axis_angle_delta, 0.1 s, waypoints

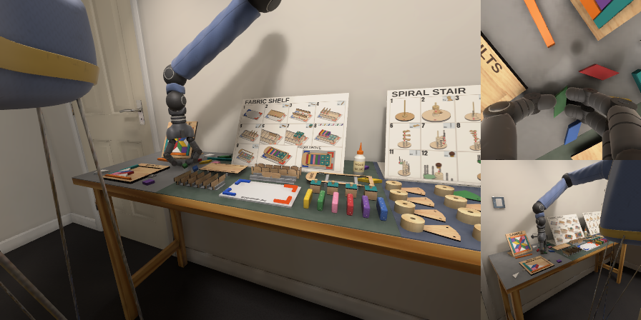R 649 -152 8, 1 0 -100, 47 -88 1, 13, tips 0 -19 159, 15 17 160, -15 17 160. Camera -227 -426 254, 96 4 -26, 2 -100 -5

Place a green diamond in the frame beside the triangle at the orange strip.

position: -0.3 0.4 1.2; rotation: 0.03 0.58 -0.81 0.2; gripper: 0.0; thumb: 0.0 0.5 -0.2; index: 0.0 -0.4 -0.1; middle: 0.0 -0.3 -0.1
